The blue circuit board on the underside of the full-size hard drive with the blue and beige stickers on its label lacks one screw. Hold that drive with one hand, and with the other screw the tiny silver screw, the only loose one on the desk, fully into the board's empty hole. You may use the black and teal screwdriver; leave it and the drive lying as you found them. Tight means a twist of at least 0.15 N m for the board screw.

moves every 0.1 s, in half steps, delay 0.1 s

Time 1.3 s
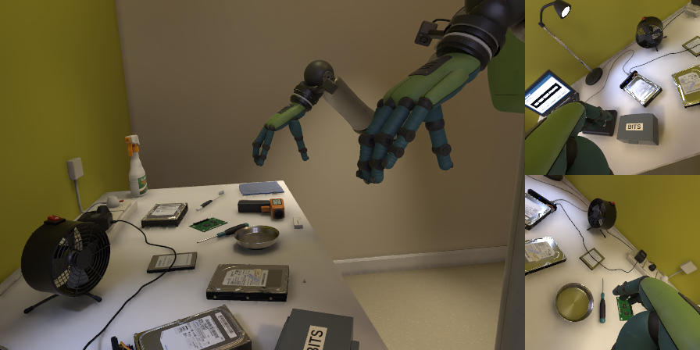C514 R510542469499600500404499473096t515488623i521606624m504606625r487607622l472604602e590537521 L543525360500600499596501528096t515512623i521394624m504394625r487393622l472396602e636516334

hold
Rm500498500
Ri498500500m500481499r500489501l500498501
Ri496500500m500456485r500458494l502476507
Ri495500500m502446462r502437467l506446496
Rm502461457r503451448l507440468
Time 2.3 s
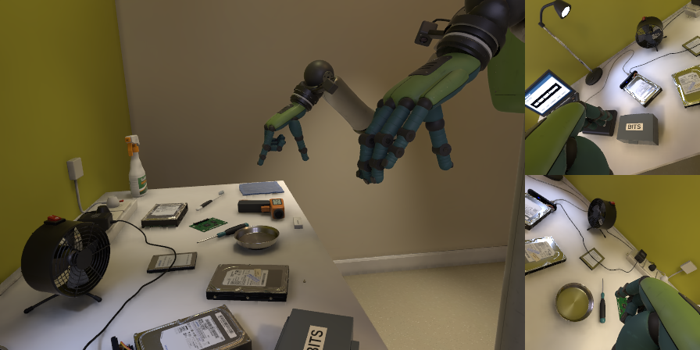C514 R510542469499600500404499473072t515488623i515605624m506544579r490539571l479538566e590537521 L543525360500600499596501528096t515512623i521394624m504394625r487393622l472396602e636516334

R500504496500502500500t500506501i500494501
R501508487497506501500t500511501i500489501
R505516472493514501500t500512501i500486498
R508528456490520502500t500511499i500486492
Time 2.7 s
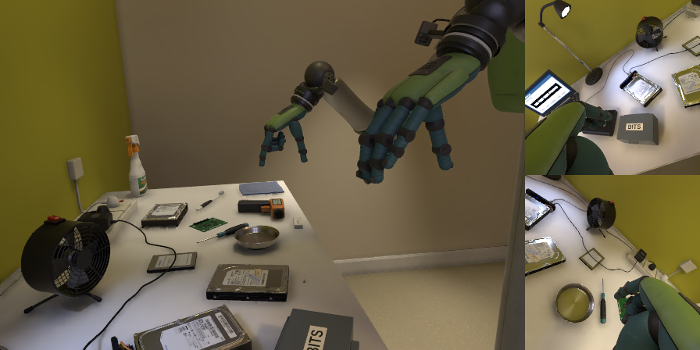C514 R510543467499600499403499475062t515494624i515598625m506544574r490540566l479539560e591538520 L543525360500600499596501528096t515512623i521394624m504394625r487393622l472396602e636516334

R508536445488526503500t500511493i500487484
R509540438486530503500t500513485i500489486e527522453
R508540436485532505500t500510485i501490492e516512468
R508542436485532505500t501508489i502490497e506504481
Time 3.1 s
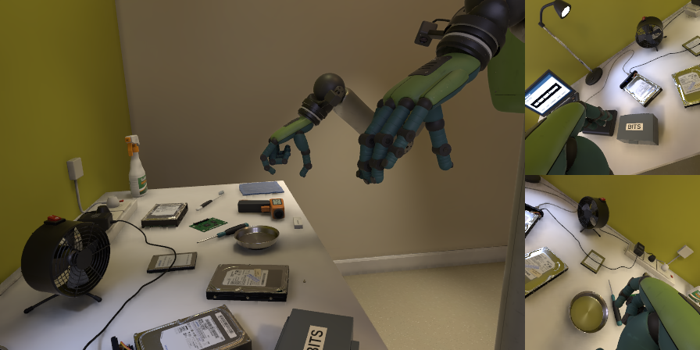C514 R511550456496599490400495494035t516511617i516578610m506544574r490540566l479539560e596542511 L543525360500600499596501528096t515512623i521394624m504394625r487393622l472396602e636516334

R509540438485532505500t501511495i501490499e498500484
R509540437485532505500i501489500e495498481
R509540437485530505500t501510499i500495500e493496475
R510542435485532505500t501507500i501496500e491494470
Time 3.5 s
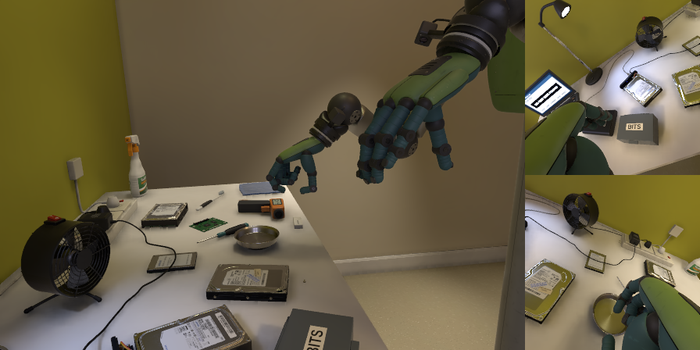C514 R513560441489597480402493519016t517523606i517566608m506543574r490540566l479539560e596543506 L543525360500600499596501528096t515512623i521394624m504394625r487393622l472396602e636516334

R508542434483532504500t501506500i500498500e487490464
R508540436483532504500t500497500i501496499e493492456
R509540438486532503500t500505497i502489495m500500498r500500498l500501498e505496441
R510540435486532503500t500502500i500499500m500500501r499500500l501500500
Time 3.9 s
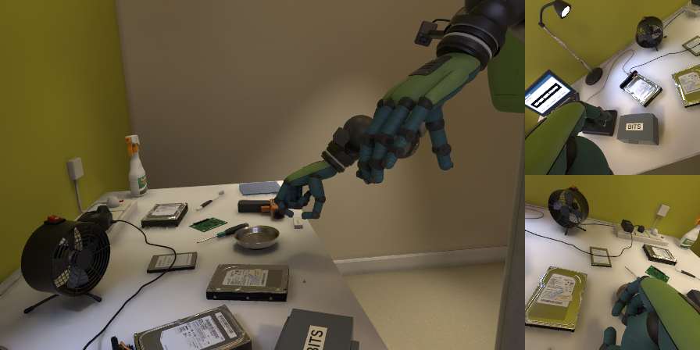C514 R514569426481594472410494543008t518530606i518562608m506543574r490540566l479539560e594541498 L543525360500600499596501528096t515512623i521394624m504394625r487393622l472396602e636516334

R511542437485530505500i499503502m500500501r500500501l500500501e511494433
R509542443485528505500t500500501r500500501e495484450
R504542458488520502500e484480465
R504546476493512501500e485484479
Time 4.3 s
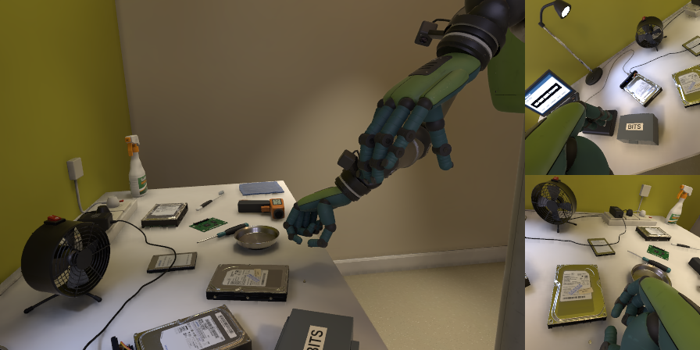C514 R516578413472590467422498563005t517532606i518560608m506543574r490540566l478539560e596539484 L543525360500600499596501528096t515512623i521394624m504394625r487393622l472396602e636516334

R501540492497506501500e489490491
R499526497e490492498
R498512499e493496501
R501506503e497498503
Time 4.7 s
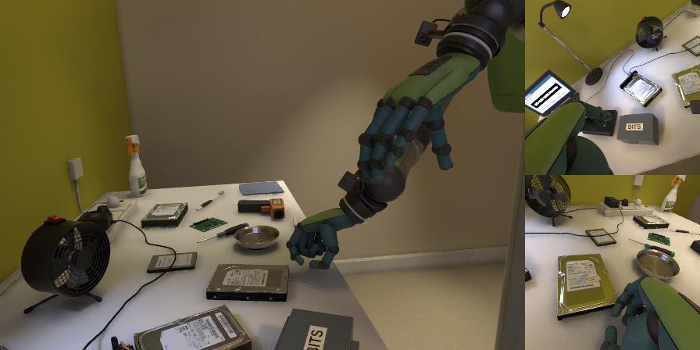C514 R516586409469589466426500567005t517533606i518561608m506543574r490540566l478539560e593536481 L543525360500600499596501528096t515512623i521394624m504394625r487393622l472396602e636516334

hold
hold
hold
R498502499
R497506497e492494499
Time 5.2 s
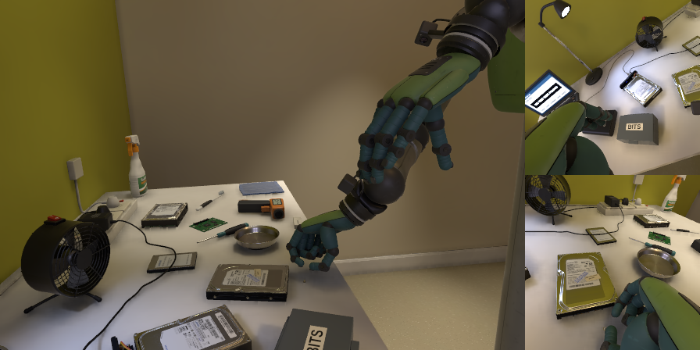C514 R516587409470589466426500567005t517533606i518561608m506543574r490540566l478539560e592536482 L543525360500600499596501528096t515512623i521394624m504394625r487393622l472396602e636516334

R497512497e488490497
R495518496e490490493
R497520497e492492492
R496520498e494492493
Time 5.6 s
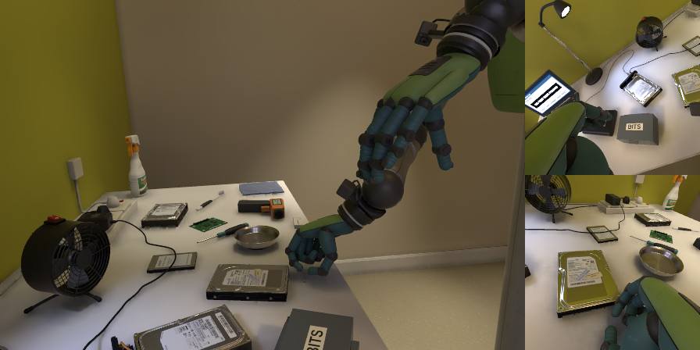C514 R516590408470589466426500567005t517533606i518561608m506543574r490540566l478539560e591534481 L543525360500600499596501528096t515512623i521394624m504394625r487393622l472396602e636516334

R498516499e493492497
R500508500e492494499
R499504502e496496500
hold
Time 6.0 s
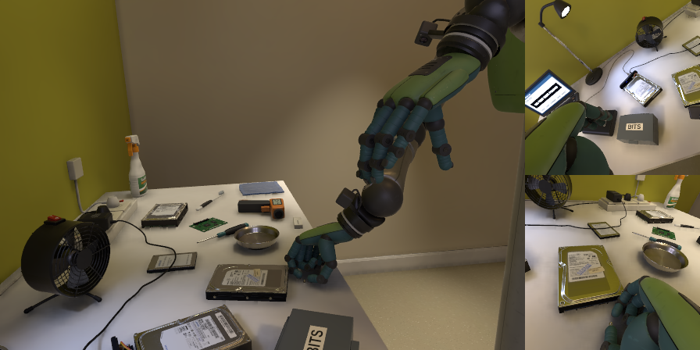C514 R516593408470589466426500567005t517533606i518561608m506543574r490540566l478539560e589533480 L543525360500600499596501528096t515512623i521394624m504394625r487393622l472396602e636516334

hold
R500502500
Re493494501
R500502500
hold
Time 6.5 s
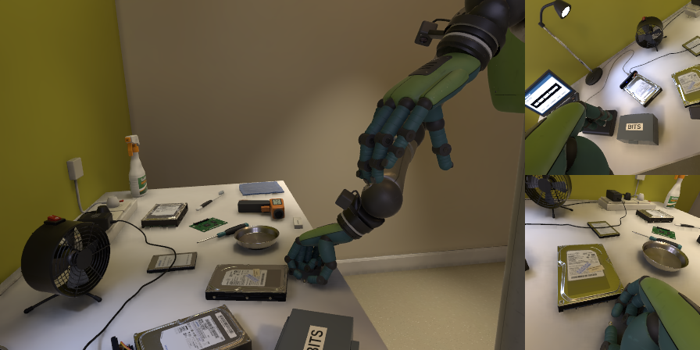C514 R516594408470589466426500567005t517533606i518561608m506543574r490540566l478539560e588532480 L543525360500600499596501528096t515512623i521394624m504394625r487393622l472396602e636516334

hold
R500502500
Re494494500
R500502500500502500500
hold
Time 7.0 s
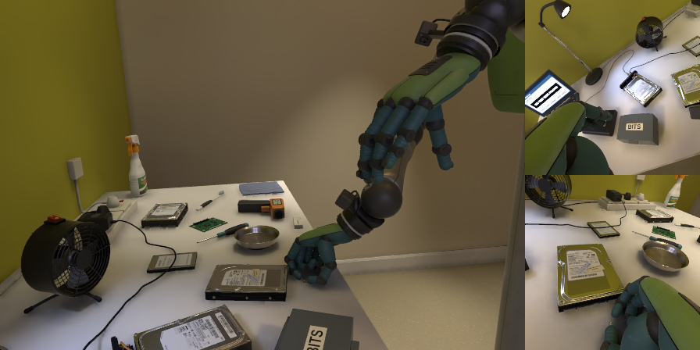C514 R516594408470589466426500567005t517533606i518561608m506543574r490540566l478539560e587532480 L543525360500600499596501528096t515512623i521394624m504394625r487393622l472396602e636516334

R500502500500500500500t500500501i500501500
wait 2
R500500500t500499501
R498498499e490492502
hold
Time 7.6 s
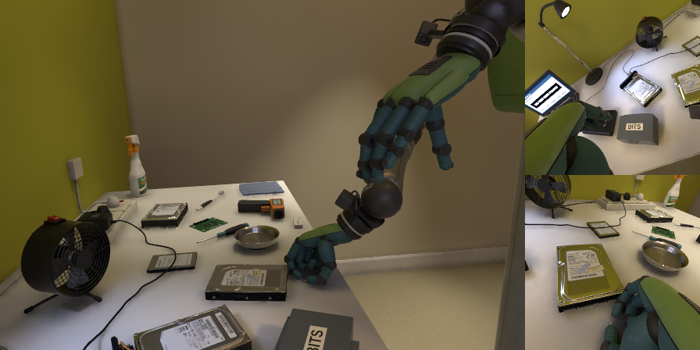C514 R516594408470589466426500567005t518533606i518561608m506543574r490540566l478539560e587531480 L543525360500600499596501528096t515512623i521394624m504394625r487393622l472396602e636516334

hold
hold
Rt500505500i500495500
hold
Ri501495500
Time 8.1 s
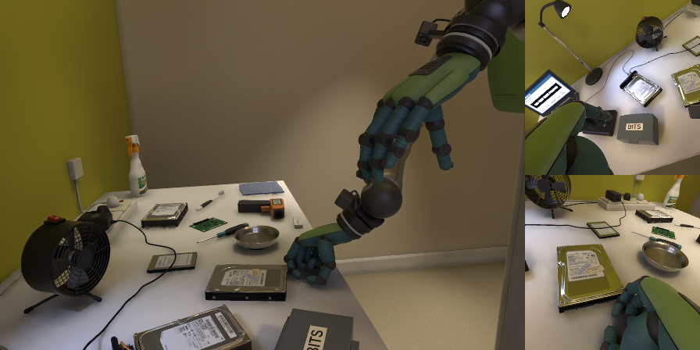C514 R515594408470589466426500567004t518533607i518561608m506543574r490540566l478539560e586530480 L543525360500600499596501528096t515512623i521394624m504394625r487393622l472396602e636516334

Ri501495500
Ri501495500
Rt500501499i500495499
Rt500503499
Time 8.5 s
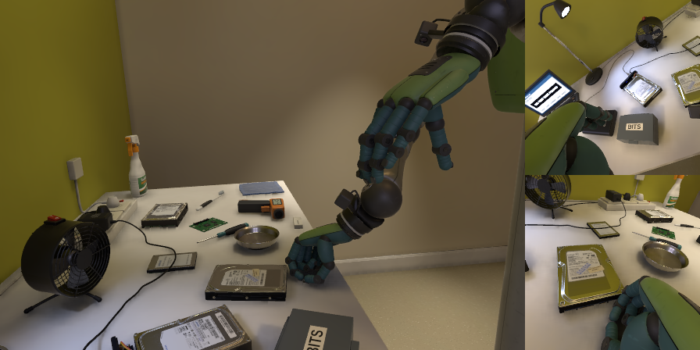C514 R515594408470589466426500567000t518538607i519554608m506543574r490540566l478539560e586530480 L543525360500600499596501528096t515512623i521394624m504394625r487393622l472396602e636516334

Rt500504500
Rt500500499
R500500500t501501498i501496498m500500498r500500498l501500498
Rt500502498m500500497r500500497
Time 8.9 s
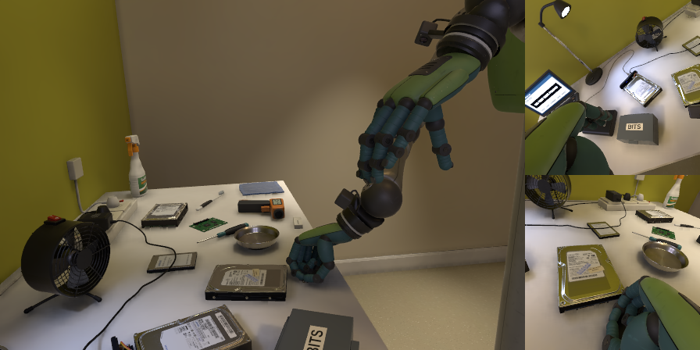C514 R515593408470589466426500567000t518539607i519552608m506543574r490540566l478539560e586530480 L543525360500600499596501528096t515512623i521394624m504394625r487393622l472396602e636516334

Rm500500497r500500497l501500497
Rt500504498m500500497r500500497
Ri500496498m500500497r500500497l501500497
Rm500500497r500500497
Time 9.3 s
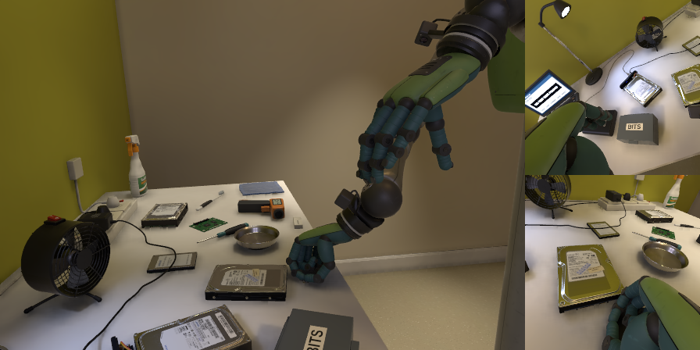C514 R515594408470589466426500567000t517539606i520551608m506543571r490540563l479539557e586530480 L543525360500600499596501528096t515512623i521394624m504394625r487393622l472396602e636516334

R500496500m500500497r500500497l500500498
R502490501m500500497l500501498e492496508
R502484505505494498500m500500497r500501498e480488517
R502478512515484495500m500501498l500501499e472484525
